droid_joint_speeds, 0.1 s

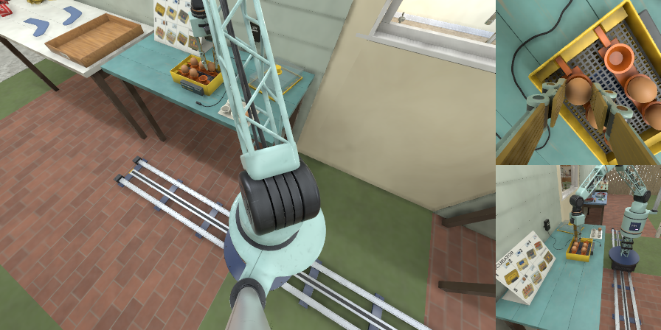R joints 43 53 78 0 50 2, 711 -633 99, -1 0 -100, 70 71 0, 42. Torso joints 164. Base. Camera 13 153 736, 24 -43 -87, -87 -50 0

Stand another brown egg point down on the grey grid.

[0.00, 0.05, -0.02, 0.00, -0.02, 0.00, 0.78, 0.000, 0.000, 0.000, 0.00]
